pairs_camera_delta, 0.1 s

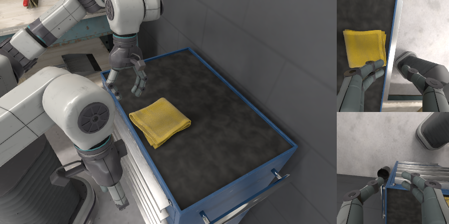R -111 169 482, 5 75 66, -56 -53 64, 38, tips 0 -28 145, 12 27 147, -12 27 147. L -121 -58 690, -6 80 59, -81 31 -50, 38, tips 0 28 145, 12 -27 147, -12 -27 147. Camera 1605, 3 -67 -74

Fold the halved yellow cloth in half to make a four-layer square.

R: position x=+0 y=+0 z=+0 grip=+1 thumb thumb_x=+0 thumb_y=+0 thumb_z=+0 index index_x=+0 index_y=+0 index_z=+0 middle middle_x=+0 middle_y=+0 middle_z=+0 | L: position x=+10 y=+13 z=+7 rotation rx=+1.1 ry=+0.6 rz=-0.5 grip=+1 thumb thumb_x=+0 thumb_y=+0 thumb_z=+0 index index_x=+0 index_y=+0 index_z=+0 middle middle_x=+0 middle_y=+0 middle_z=+0
